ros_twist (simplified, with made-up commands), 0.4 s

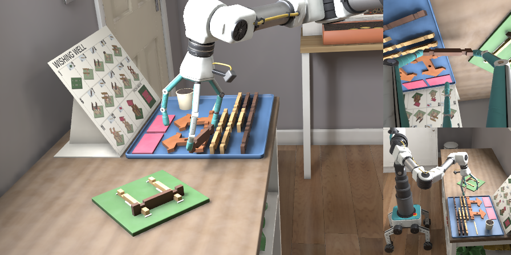R 583 -314 884, 24 -8 -97, 71 69 12, 129, tips 0 -74 199, 65 41 199, -54 31 201. Base. Camera 310 850 1383, 21 -90 -38, -98 -18 -10

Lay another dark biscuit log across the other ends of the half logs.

twist: {linear: {x: 0.127, y: 0.170, z: 0.016}, angular: {x: -0.01, y: 0.00, z: -0.57}}
gripper: {position: 0.114}
thumb: {thumb_x: 0.000, thumb_y: 0.000, thumb_z: 0.000}
index: {index_x: 0.000, index_y: 0.000, index_z: 0.000}
middle: {middle_x: 0.000, middle_y: 0.000, middle_z: 0.000}
cmd_vel: {linear: {x: 0.000, y: 0.000}, angular: {z: 0.000}}
